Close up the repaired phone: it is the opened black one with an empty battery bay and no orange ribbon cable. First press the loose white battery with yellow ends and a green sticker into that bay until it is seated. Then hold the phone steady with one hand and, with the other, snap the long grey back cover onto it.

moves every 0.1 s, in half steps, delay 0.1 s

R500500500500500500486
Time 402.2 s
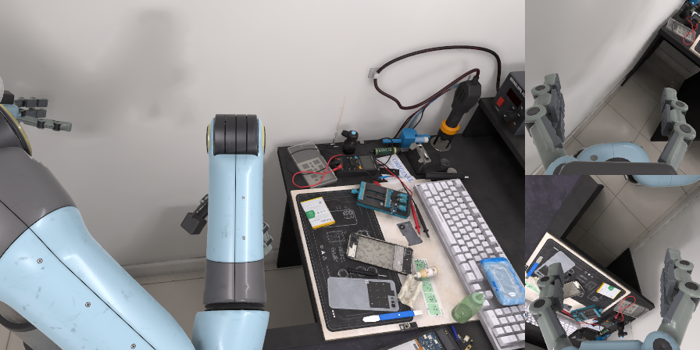C550 R499659348501600500419501559104e494623272 L393671428566553553571479433104e317635328

R517508515504494500500
R544522540510484498500
R569534563512474496500
R585542577512468494500
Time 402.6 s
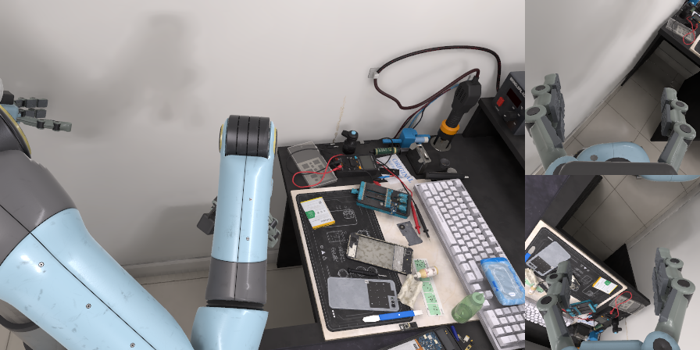C550 R505662354501600504415499552090e493627275 L393671428566553553571479433104e317635328

R589544585510464492500
R589544587506462492500
R589542587502462490500
R588538589496462490500
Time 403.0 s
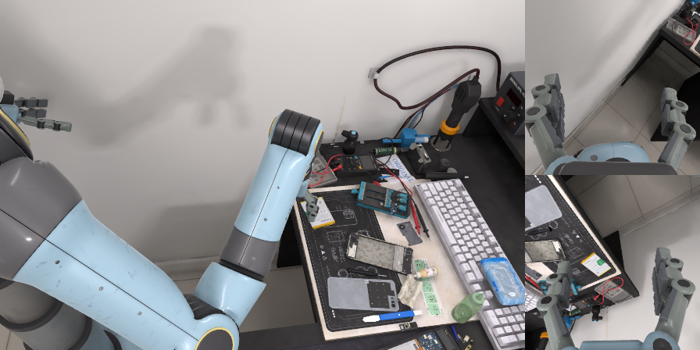C550 R524671371502599510404499528090e487642296 L393671428565553553571479433104e317635327

R586534589484458493500
R582528591474454497500
R569518583468454499500
R555506568464454501500
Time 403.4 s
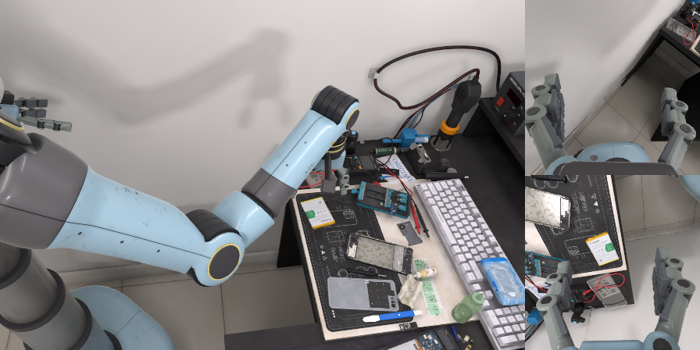C550 R541678387502600501400502501090e487641330 L393671428565553553572479433104e317635327

R538496551466460501500
R523490537472466499500
R513490522482478499500
R506494508492490498500
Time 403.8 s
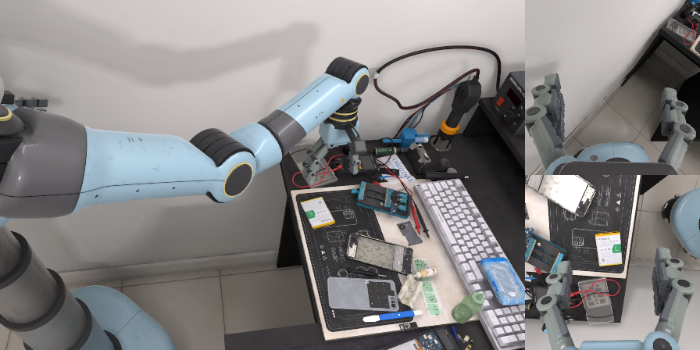C550 R550678399502597476405495470090e491625356 L393671428565553553571479433104e317635327

hold
hold
hold
R498502500 L500504500
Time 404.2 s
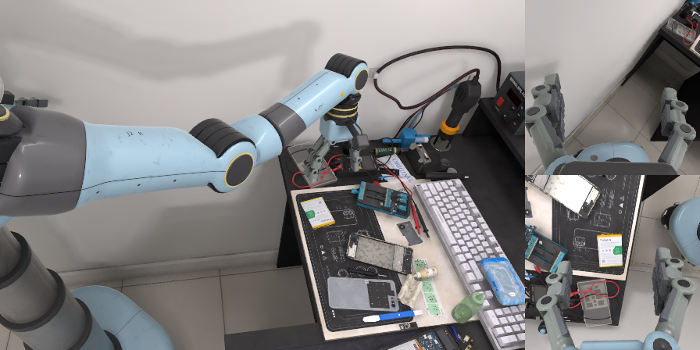C550 R550678400504596474405495468090e491622359 L393671428566553553571479433104e317635328

R498514500e500518500 L500514500e500514500
R500530500e500534500 L500528500e500530500
R500544500e500544500 L500542500e498540500
R500552500e500544500 L500552500e496542502
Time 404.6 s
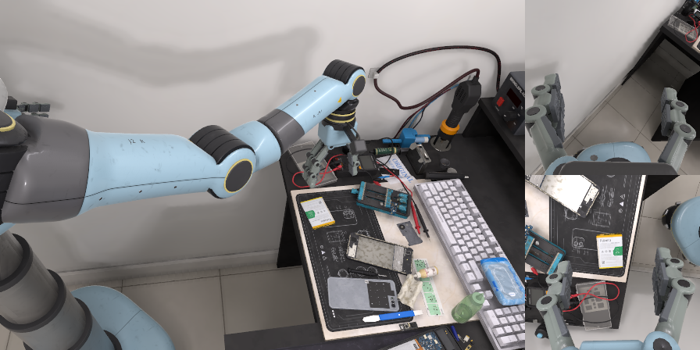C550 R550683400504596474405495468090e491626359 L393675428566553553571479433104e317638328

R500548500e500544500 L498548500e498540502
R500544500e500546500 L498544500e498540500
R500540500e500546500 L500542498e500540500
R500540498e500546498 L500540498e502538500
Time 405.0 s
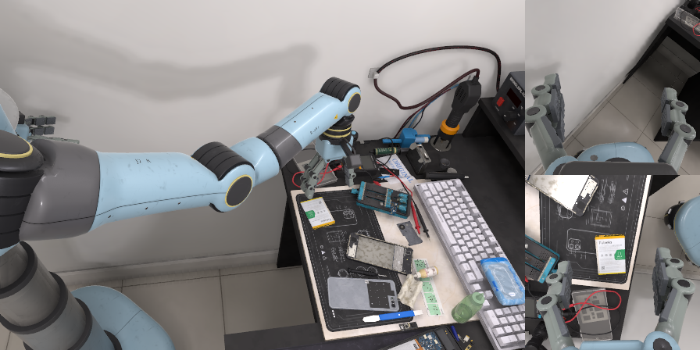C550 R550693400504596474405495468090e491635359 L393686428566553553571479433104e316647328

R500538500e500544500 L500536500e502538500
R500538500e500544500 L500538500e502538500
R500538500e500546500 L500540500e502538500
R500540500e500546500 L500540500e500538500
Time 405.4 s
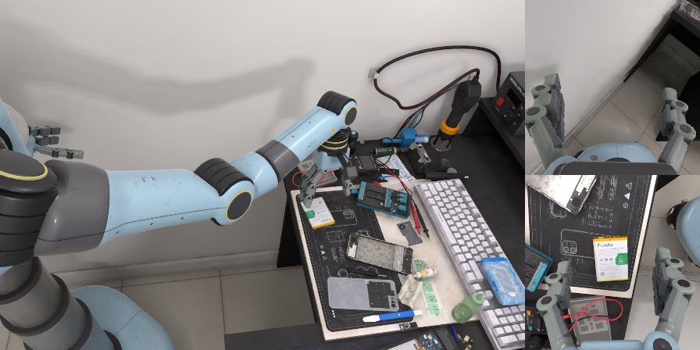C550 R550702400504596474405495468090e491645359 L393695428566553553571479433104e317655328

R500534500e500546500 L500534500e502538498
R500520500e502542498 L500522500e504532496
hold
hold
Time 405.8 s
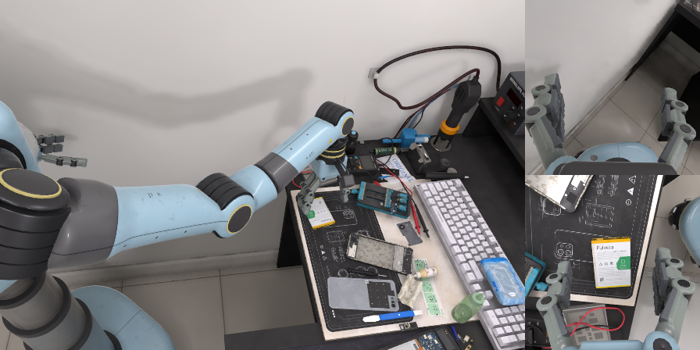C550 R550708400504596474405495468090e491655359 L393701428566553553571479433104e317663328

hold
hold
hold
E504497
E519486
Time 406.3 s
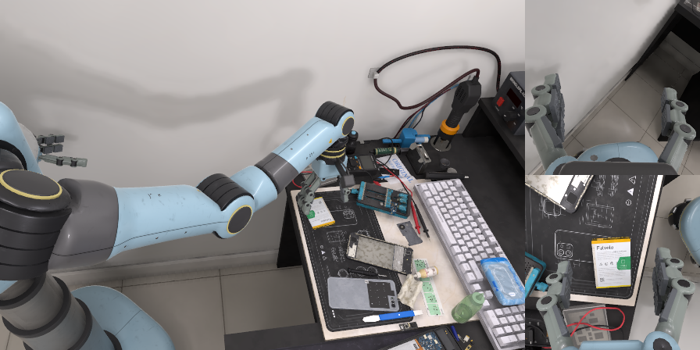C550 R550708400504596474405495468090e491655359 L393701428566553553571479433104e317663328

E539471
E548464
E538472
hold
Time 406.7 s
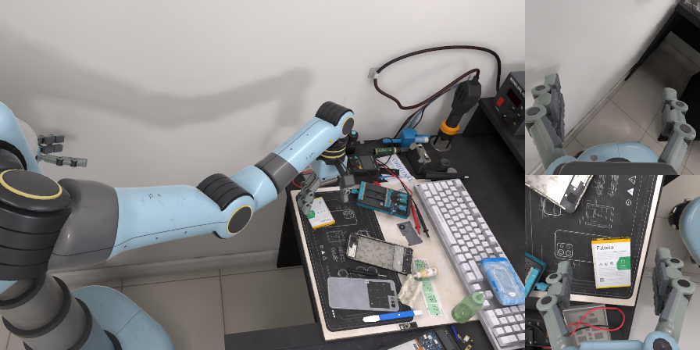C550 R550708400504596474405495468090e491655359 L393701428566553553571479433104e317663328

hold
hold
hold
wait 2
R498520500500500500492
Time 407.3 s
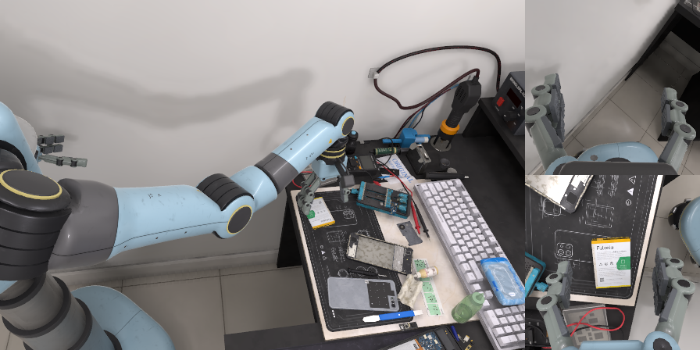C550 R550708400504596474405495468090e491655359 L393701428566553553571479433104e317663328

R498538500500498500486
R498542500
R500534502500500500482
R500528502
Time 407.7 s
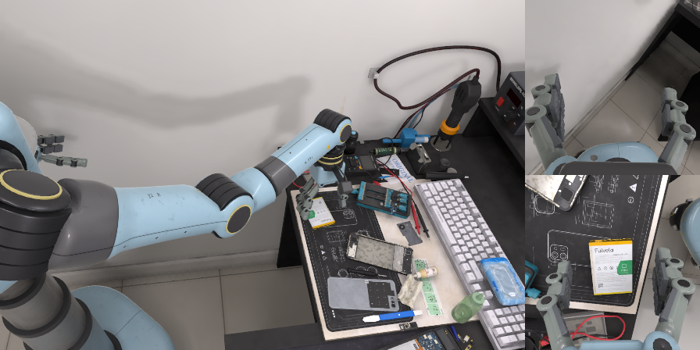C550 R550714400504596474406495467090e491656359 L393701428566553553571479433104e317663327

R500524500
hold
R500504500
hold
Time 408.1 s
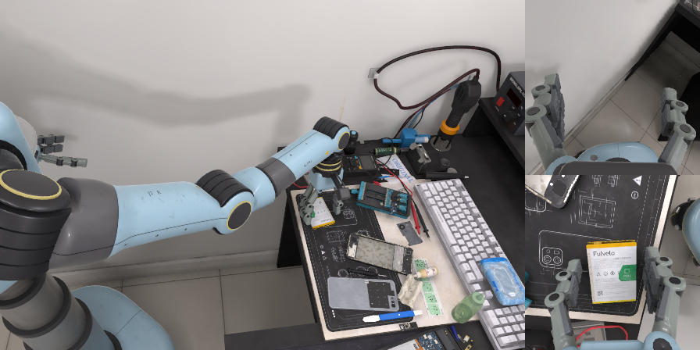C550 R550719400504596473406495468072e491654360 L393701428566553553571479433104e317663327

hold
hold
R498500500
R498502500
R500504500
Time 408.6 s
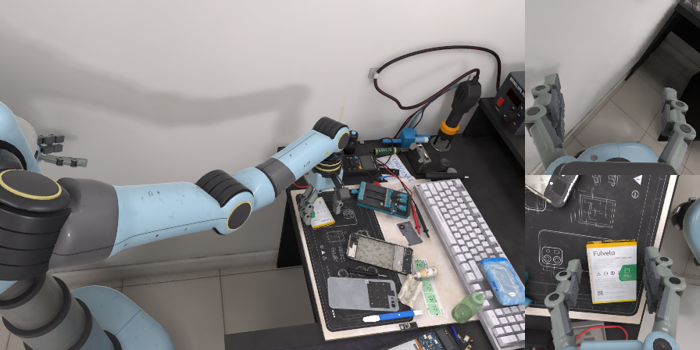C550 R550719400504596474406495468072e491654360 L393701428566553553571479433104e317663327

hold
R500502500
hold
R500502500
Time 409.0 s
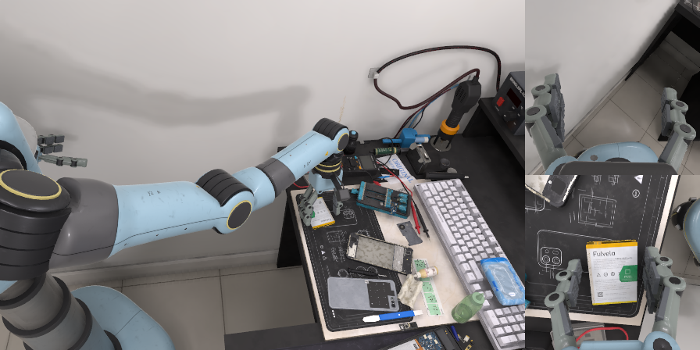C550 R550720400504596474406495468072e491654360 L393701428566553553571479433104e317663327

R500502500
R500504500
hold
R500500500
hold
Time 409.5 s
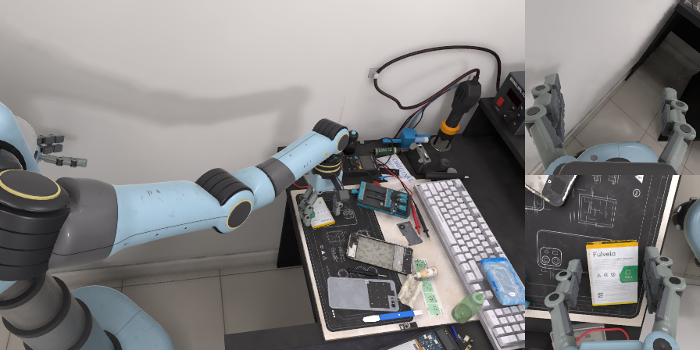C550 R550721400504596474405495468072e491654360 L393701428566553553571479433104e317663327

hold
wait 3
R498500498500500500494
R498502498500500500478
hold
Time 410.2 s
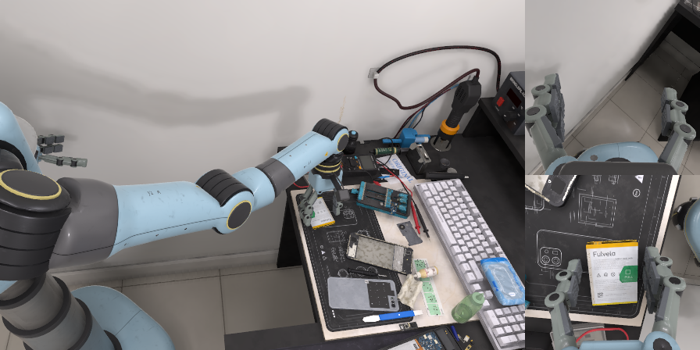C550 R550720400504596474406495468069e491654360 L393701428566553553571479433104e317663327

hold
hold
hold
hold
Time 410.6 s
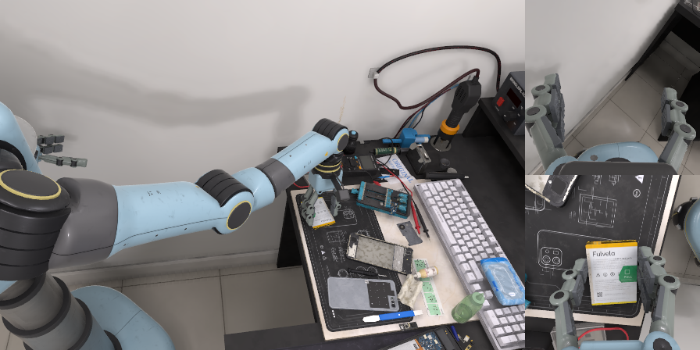C550 R550720400504596474406495468059e491654360 L393701428566553553571479433104e317663327

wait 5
R498500500
R498496498
R498488498
R500478500
R500470500
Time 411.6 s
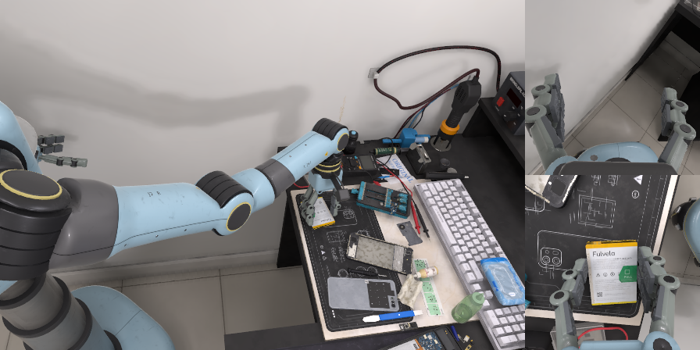C550 R550719400504596474406495468059e491655360 L393701428566553553571479433104e317663327

R500466500
R500476500
hold
hold
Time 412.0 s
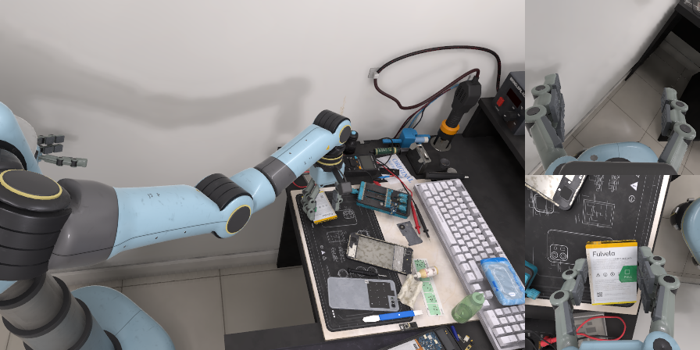C550 R550714400504596474406495467059e491656359 L393701428566553553571479433104e317663327

hold
R512486490500490500500
R527474480500478500500
R543480468500468500500
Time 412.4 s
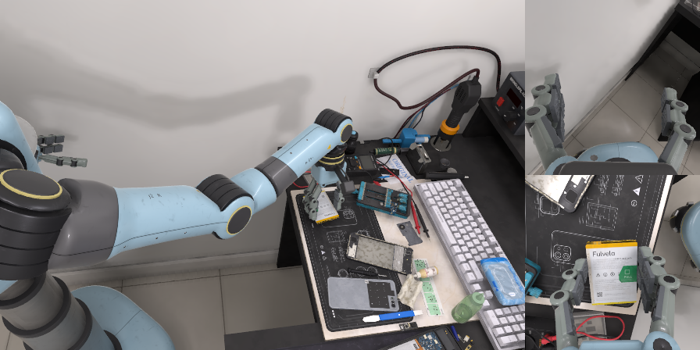C550 R551713399505596474407495465059e491656358 L393701428566553553571479433104e317663327

R553492460500460500500
R555500458500456500500
R555500458500454500500
R555498458500454500500
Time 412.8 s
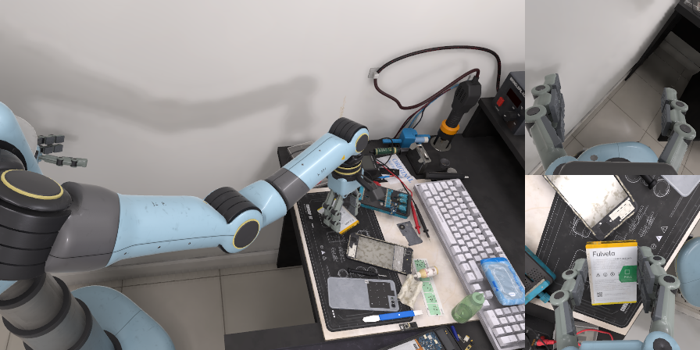C550 R561710391511596476420495440059e495657352 L393701428566553553571479433104e317663328

R555498458500456500500
R555500458500456500500
R555500458500456500500
R551498461500460500500
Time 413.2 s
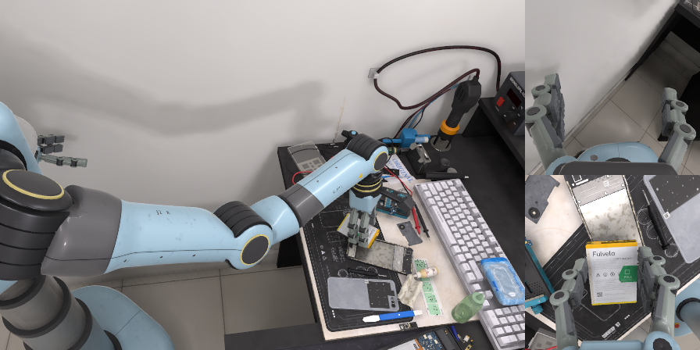C550 R573710382518596481444494417059e499656344 L393701428566553553571479433104e317663328

R546500467500464498500
R537504473500470498500
R525510480500478500500
R514518488500488500500
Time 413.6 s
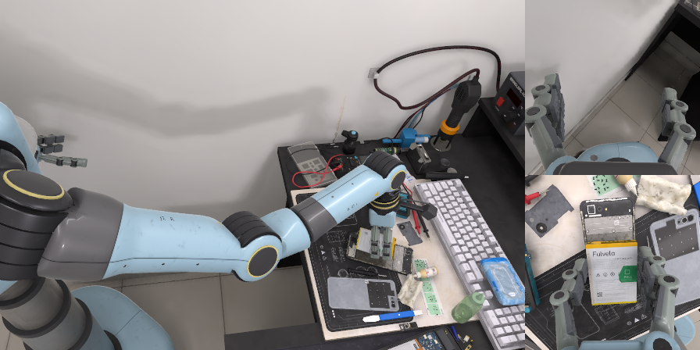C550 R583711375523596487469494405059e503655338 L393701428566553553571479433104e317663328

R505522497
R500514500500498500500
hold
hold
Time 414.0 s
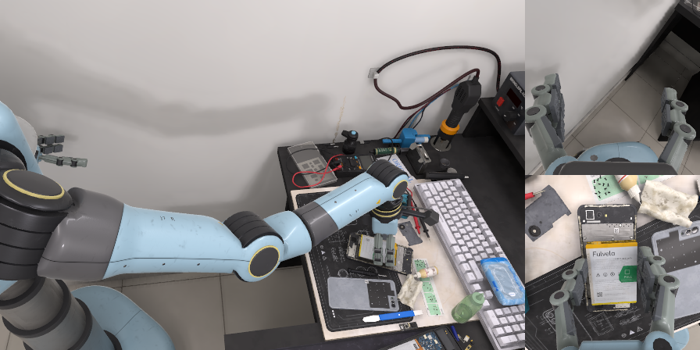C550 R585715373524596488474494403059e504654338 L393701428566553553571479433104e317663327

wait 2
R497504504500502500500
R497508506502504498500
R497510506
R497510504500502500500
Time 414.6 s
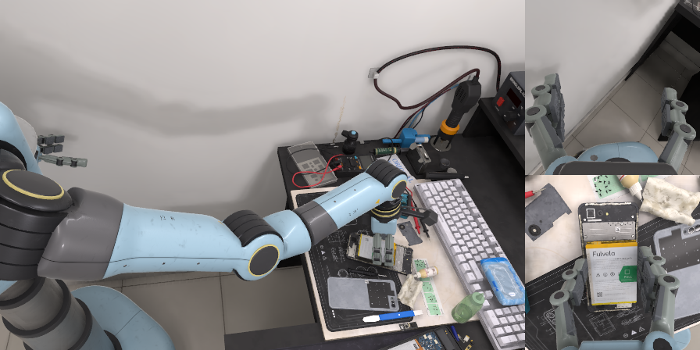C550 R585715374524596488474494404059e503654338 L393701428566553553571479433104e317663327

R500508502
R500506500
hold
hold
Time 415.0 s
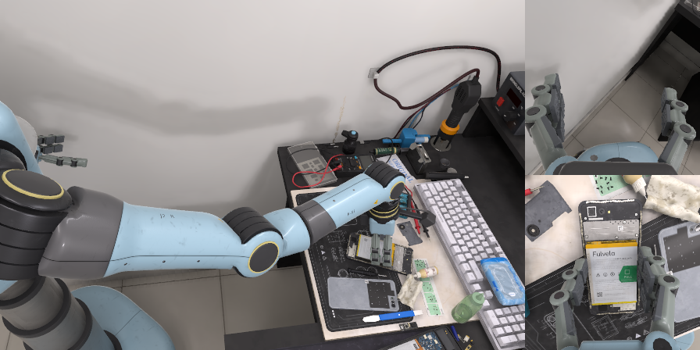C550 R585717375524596488472495404059e503654340 L393701428566553553571479433104e317663327

R500500500
hold
hold
hold
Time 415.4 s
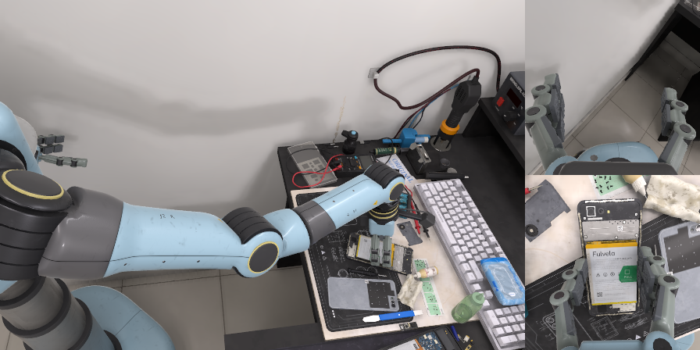C550 R585718375524596488472495404059e503654340 L393701428566553553571479433104e317663327

R500500500
hold
R500500500500500500510
R498498500500500500507
hold
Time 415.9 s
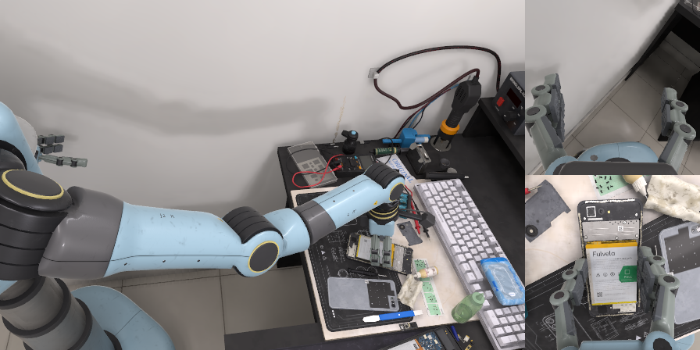C550 R585718375524596488472495404061e503654340 L393701428566553553571479433104e317663327

hold
R500500498498500500493
R500492500495498495500
R500484502490498488489
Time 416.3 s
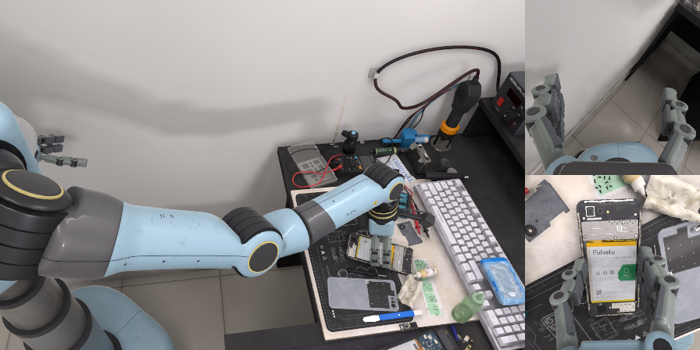C550 R585718374524596487472494404059e503654340 L393701428566553553571479433104e317663327

R498486502486498484500
R497492504485498481490
R498498502486498484500
R500498502490500486496
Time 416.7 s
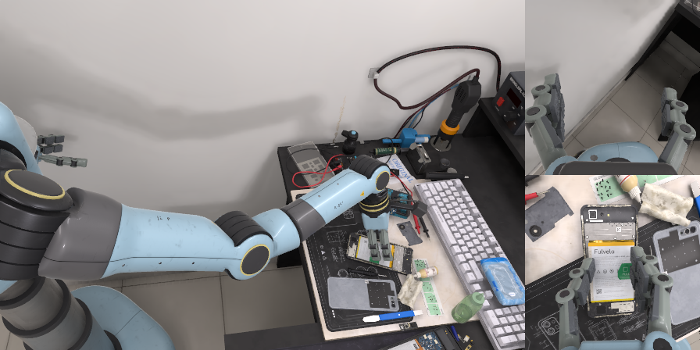C550 R584715375536591478473488405043e500658341 L393701428566553553571479433104e317663327

R498498502491500491500
R498498502493500493500
R498498502495500493500
R500500500495498495493
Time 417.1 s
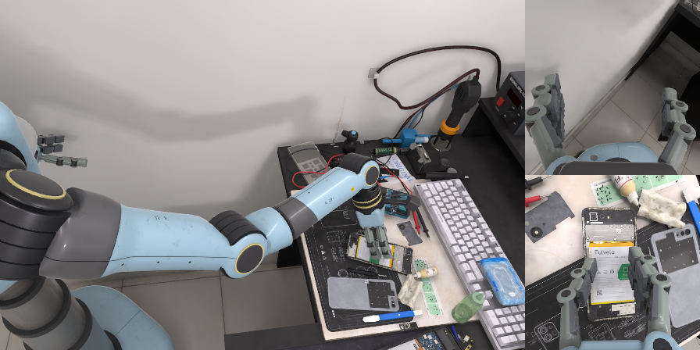C550 R584715375541587473472484405039e497660342 L393701428566553553571479433104e317663327

R500502500496498497500
R500504500498500498500
R500504500
R500502500
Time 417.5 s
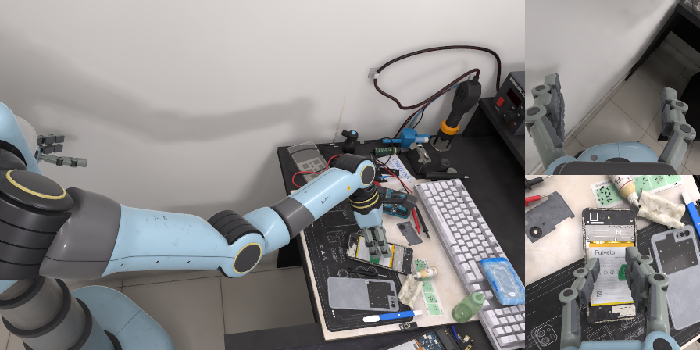C550 R584716375544585471472482406032e496661343 L393701428566553553571479433104e317663327

hold
hold
R500504500
R500508498
R498508498
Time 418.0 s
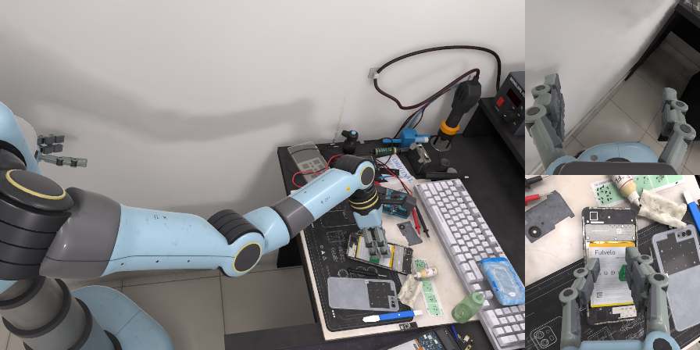C550 R584717375544585471472482406032e496661343 L393701428566553553571479433104e317663327

R498508498
R498510498
R498512498
hold
hold
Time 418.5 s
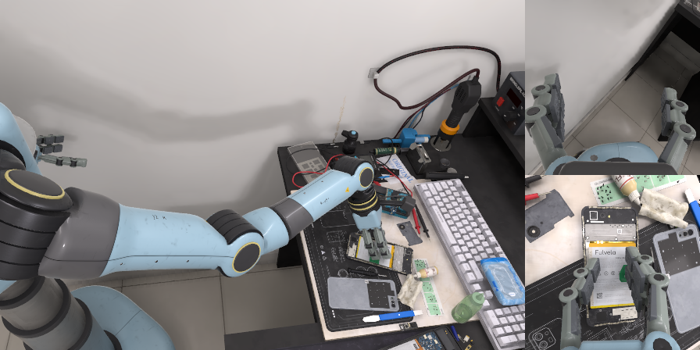C550 R584717375544585471472483406032e496661343 L393701428566553553571479433104e317663327

R498516498
R496520497
R496520497
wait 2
R498506498
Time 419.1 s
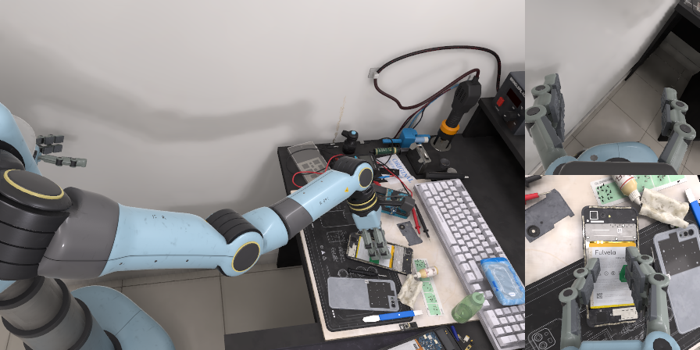C550 R584718375545585471472483406032e496661343 L393701428566553553571479433104e317663327

R498494500
R498486500
R499478496500500500503
R491472480499494496500
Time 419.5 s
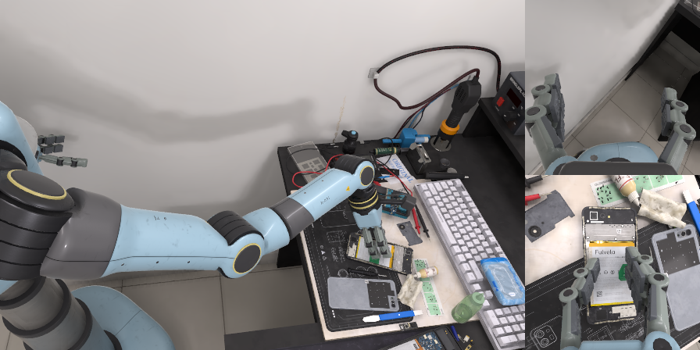C550 R584716375544585471472483406032e496661343 L393701428566553553571479433104e317663327

R480472462497488491504
R465484440498482486500
R457494424497478481504
R454500420495476479500
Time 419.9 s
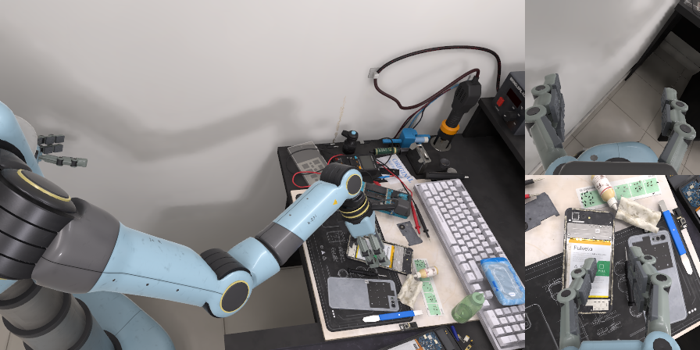C550 R578711366554581475480483403041e491670329 L393701428566553553571479433104e317663328

R455502424497476479500
R461508439496480485500
R471514455498486489503
R484524475499492494500
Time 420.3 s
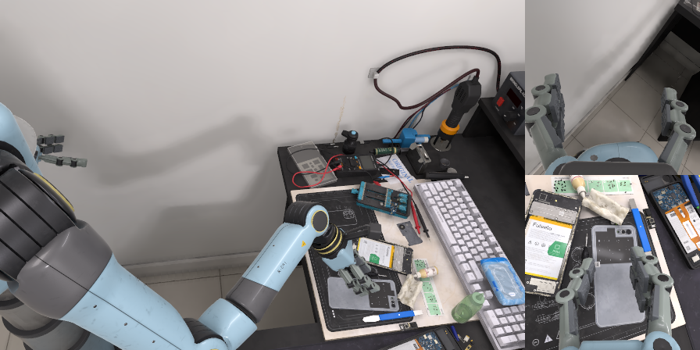C550 R570712352567572483494482402045e483677301 L393701428566553553571479433104e317663328

R494528489
R498518498
R500506500
hold
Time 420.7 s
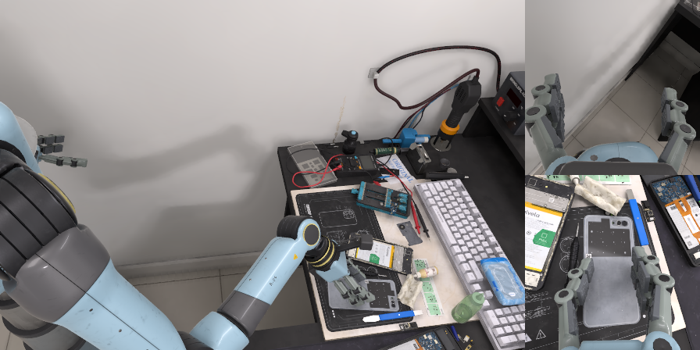C550 R568717350569571484496482402046e480677296 L393701428566553553571479433104e317663327

hold
R500506500500500498500
R502512502
R502514502498498498500
R500510502
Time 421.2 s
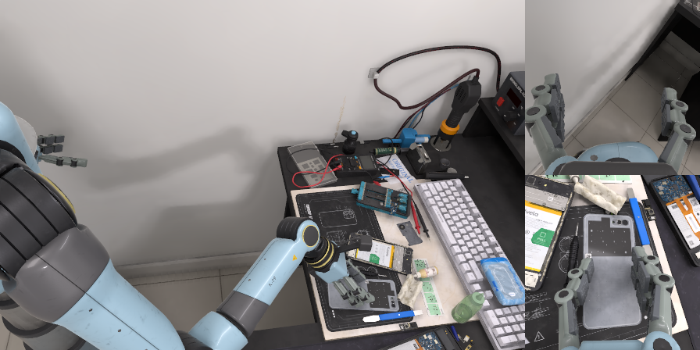C550 R569718350570570484496482402046e479678296 L393701428566553553571479433104e317663327

R484506499500500500500
R468506499
R456506499
R449506500
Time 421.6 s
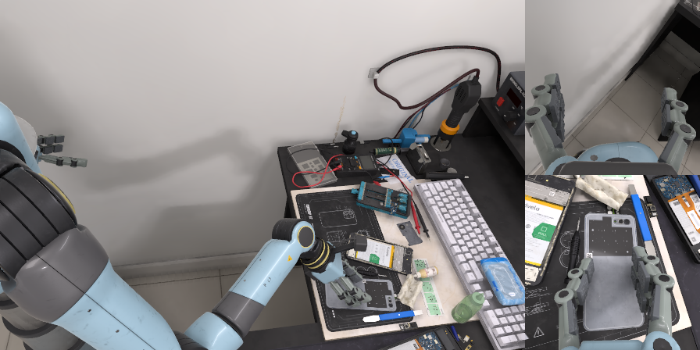C550 R567719350571569484496482402046e477679296 L393701428566553553571479433104e317663327

R445506501
R445506499
R451504500
R458504499
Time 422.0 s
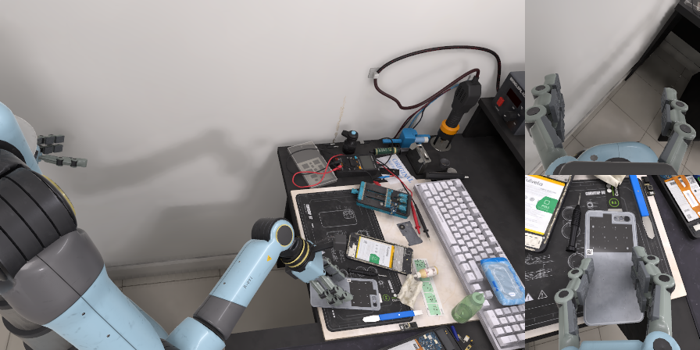C550 R556719351571569485496482402046e470682293 L393701428566553553571479433104e317663328

R466504499
R474502500
R484494499
R494486499
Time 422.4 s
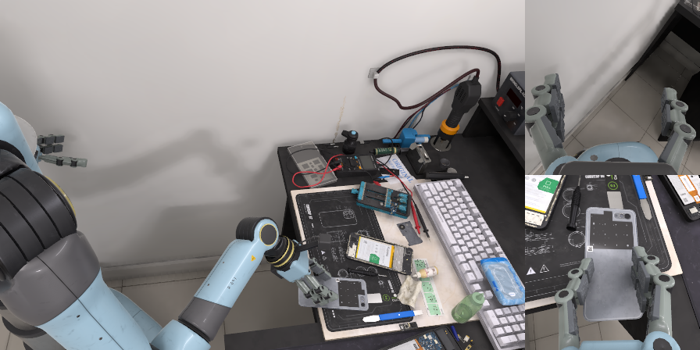C550 R549719351571569485496482402046e465683293 L393701428566553553571479433104e317663327

R500488500
hold
hold
R513476510502504502500
